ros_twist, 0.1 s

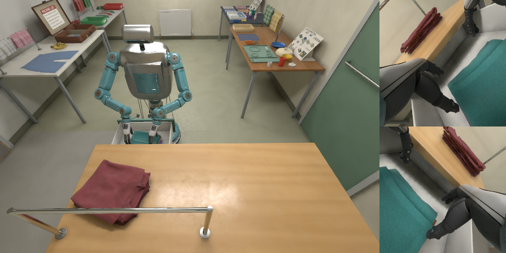R 539 -106 749, 0 0 -100, 100 0 0, 87, tips 15 -4 124, 22 98 126, 4 98 126. L 552 83 746, 5 -1 -100, -96 27 -6, 88, tips 15 5 124, 21 -99 126, 4 -98 126. Base. Camera 1414 387 1793, -70 -2 -72, -2 100 -1

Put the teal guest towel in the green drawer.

right_twist: {linear: {x: -0.009, y: 0.009, z: 0.011}, angular: {x: 0.00, y: 0.00, z: 0.00}}
right_gripper: {position: 0.086}
right_thumb: {thumb_x: 0.000, thumb_y: 0.000, thumb_z: 0.000}
right_index: {index_x: -0.009, index_y: -0.009, index_z: 0.000}
right_middle: {middle_x: -0.001, middle_y: -0.012, middle_z: 0.000}
left_twist: {linear: {x: -0.008, y: 0.002, z: 0.009}, angular: {x: 0.00, y: -0.09, z: -0.08}}
left_gripper: {position: 0.088}
left_thumb: {thumb_x: 0.000, thumb_y: 0.000, thumb_z: 0.000}
left_index: {index_x: 0.000, index_y: 0.000, index_z: 0.000}
left_middle: {middle_x: 0.000, middle_y: 0.000, middle_z: 0.000}
cmd_vel: {linear: {x: 0.000, y: 0.000}, angular: {z: 0.00}}
